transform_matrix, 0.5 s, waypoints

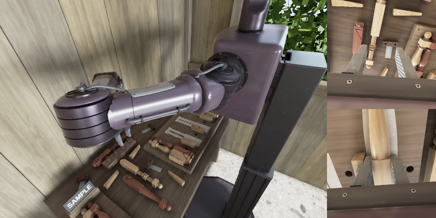R 268 -280 864, 0 -1 -100, 0 -100 1, 29. L 422 293 1024, 0 -3 -100, 13 -99 3, 47. Base. Camera -32 596 1546, 48 -65 -59, -83 -56 -6
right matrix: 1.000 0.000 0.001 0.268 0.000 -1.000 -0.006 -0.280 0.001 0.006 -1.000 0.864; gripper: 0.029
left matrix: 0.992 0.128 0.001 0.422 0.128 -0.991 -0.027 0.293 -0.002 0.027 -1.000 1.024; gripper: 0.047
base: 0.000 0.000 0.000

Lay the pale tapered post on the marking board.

right matrix: 1.000 0.001 0.005 0.268 0.001 -1.000 -0.007 -0.279 0.005 0.007 -1.000 0.849; gripper: 0.044
